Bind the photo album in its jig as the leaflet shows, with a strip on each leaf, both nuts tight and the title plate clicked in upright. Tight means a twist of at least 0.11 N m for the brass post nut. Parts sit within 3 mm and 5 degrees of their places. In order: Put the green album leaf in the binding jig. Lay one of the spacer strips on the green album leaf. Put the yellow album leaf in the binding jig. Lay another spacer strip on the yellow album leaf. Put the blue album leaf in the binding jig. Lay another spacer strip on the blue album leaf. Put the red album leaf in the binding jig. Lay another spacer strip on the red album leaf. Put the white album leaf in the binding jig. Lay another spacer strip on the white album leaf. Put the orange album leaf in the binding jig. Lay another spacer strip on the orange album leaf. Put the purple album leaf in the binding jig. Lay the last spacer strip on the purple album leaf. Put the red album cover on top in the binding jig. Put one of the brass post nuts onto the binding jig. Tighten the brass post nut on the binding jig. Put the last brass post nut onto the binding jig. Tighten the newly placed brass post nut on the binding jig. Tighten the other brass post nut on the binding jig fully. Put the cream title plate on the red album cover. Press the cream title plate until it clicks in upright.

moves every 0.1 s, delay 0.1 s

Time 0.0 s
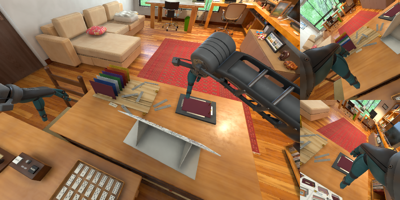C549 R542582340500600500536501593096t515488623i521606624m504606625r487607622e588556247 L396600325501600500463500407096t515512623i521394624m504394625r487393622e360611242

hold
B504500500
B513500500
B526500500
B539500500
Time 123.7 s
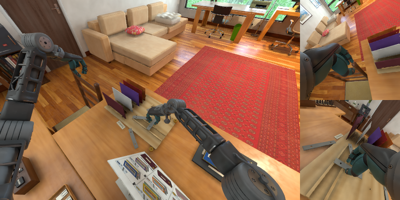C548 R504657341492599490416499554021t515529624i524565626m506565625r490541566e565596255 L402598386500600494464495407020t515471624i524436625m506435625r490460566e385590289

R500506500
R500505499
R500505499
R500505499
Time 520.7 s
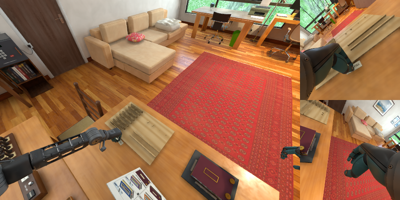C549 R664652288500600500460500592032t515523624i524571625m506571625r490540566e625595197 L444702334501600499428500430000t515462625i517449626m506456574r490460566e366615261

L500505500t500493497i501507497r500500499
L500505500t500494498i501506498m500500497r500500497
L500505500t500496498
L500505500m500500497r500500497
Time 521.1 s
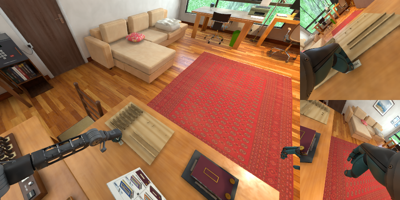C549 R665652288500600500460500592032t515523624i524571625m506571625r490540566e625595197 L444704334501600500428500430000t515460624i517449625m506456572r490460564e367617260

Lm500500497r500500497
L500500499i501505498r500499498
Lr500499498
Li501504499
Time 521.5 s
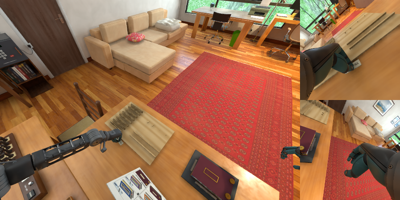C549 R665652288500600500460500592032t515523624i524571625m506571625r490540566e625595197 L444704334501600500428501430000t515461625i517450625m506456569r490459561e367617260

Li501503499
Lt501496498
L500500500t500496498
Lt500497499i500499500m500500501r500500502
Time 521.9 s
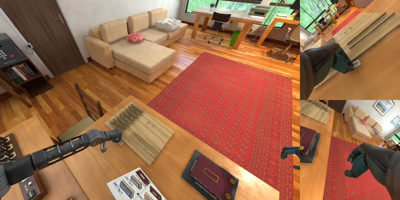C549 R665652288500600500460500592032t515523624i524571625m506571625r490540566e625595197 L444704334501600500428500430000t515462625i518451625m506456569r490459560e367617260

L499500500t500495499i499500500m500500502
L498501498i500500499m500500501
L496501496i500499500m500500501
L494501494t500496499r500501501
L494502494t500494498i500501499m500500501
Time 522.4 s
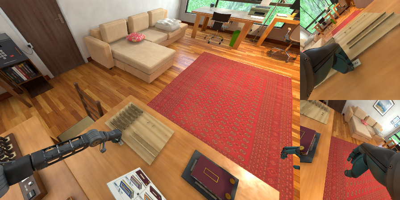C549 R665652288500600500460500592032t515523624i524571625m506571625r490540566e625595197 L443704333501600500429501430000t515462625i517451625m506456570r490459562e367616260

L496502495t501491497i501505498
L498502497t501489496i501507497m500500499r500500499
Lt501488496i501508497m500500497r500499498
Lt501487496i501508497r500499497
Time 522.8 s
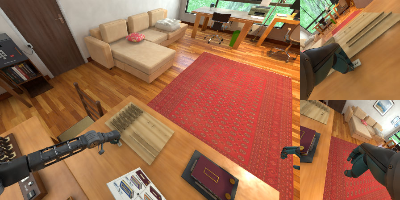C549 R665652288500600500460500592032t515523624i524571625m506571625r490540566e625595197 L442705331501600500429501430000t515462624i518452625m506456571r490460563e365615259

Lt502486496i501508497m500500497
Lt502487496r500499498
L499500499t502489497i501505498r500500499
L499499499t501491498i500503499m500500501r500500501
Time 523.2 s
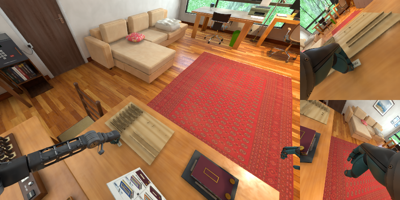C549 R665652288500600500460500592032t515523624i524571625m506571625r490540566e625595197 L441705331501600500429501430000t514461625i517452624m506456567r490458560e365615259

L500496500t502494499i500501500m500500502
L500494500500500501500t501502499i498492501m500500504r500501504
L500493500t501510499i498483501m500500506r500501505
L500494500t500512500i498484500r500501505
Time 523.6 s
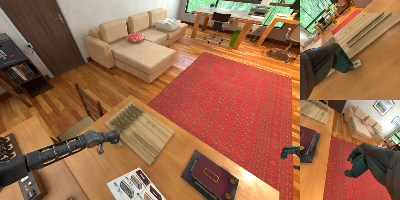C549 R664652288500600500460500592032t515523624i524571625m506571625r490540566e625595197 L441703331500600500429500430000t514461624i516447626m506456570r490459562e365614259

L500495500500499500500t500510500i499489500m500500502
Lm500500501
hold
hold
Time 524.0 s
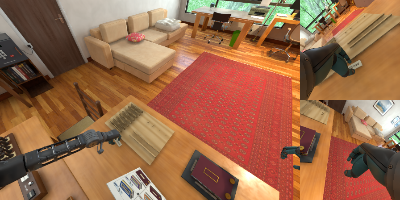C549 R665652288500600500460500592032t515523624i524571625m506571625r490540566e625595197 L441701331500600500429500429013t515473624i515434626m506456574r490460566e364612259

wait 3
L501500500
L501501501501501501500
L502503501501502501500
L502504501501503501500
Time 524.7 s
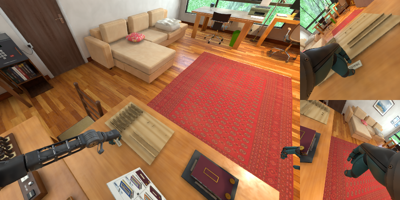C549 R664652288500600500460500592032t515523624i524571625m506571625r490540566e625595197 L441702331499600501429500430013t515473624i515434626m506456574r490460566e364613259

L501504501
L500504501
L500505500
L500505500
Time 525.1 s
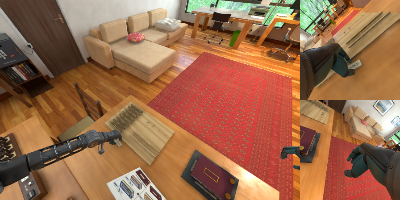C549 R664652288500600500460500592032t515523624i524571625m506571625r490540566e625595197 L442703332499600501427500432013t515473624i515434626m506456574r490460566e365614259

L500505500
L500504500
L500503500
hold
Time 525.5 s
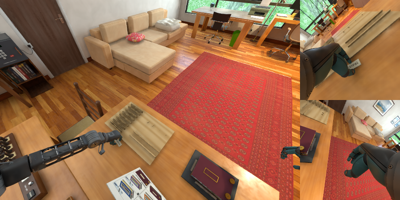C549 R665652288500600500460500592032t515523624i524571625m506571625r490540566e625595197 L442705332499600501427500432013t515473624i515435625m506456574r490460566e366615259

L500500499
Li499498500
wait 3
Li500499500
hold
L500499500
hold
hold
Lt500498500i500502500
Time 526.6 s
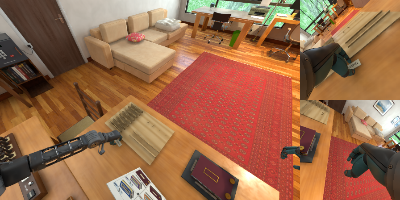C549 R664652288500600500460500592032t515523624i524571625m506571625r490540566e625595197 L442705331499600501427500432014t515473624i515433625m506456574r490460566e366615259

Lt500496500i500505500
Lt500496500
Lt500496500i500505500
Lt500497500i501505500
Lt500496500i501505500
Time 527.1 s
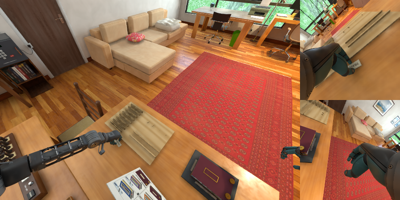C549 R664652288500600500460500592032t515523624i524571625m506571625r490540566e625595197 L442705331499600501427500432007t515469624i515437626m506456574r490460566e366615259

Lt500496500i500500499
L500500500t500496500i500499500
Lt500496500
Lt500496500
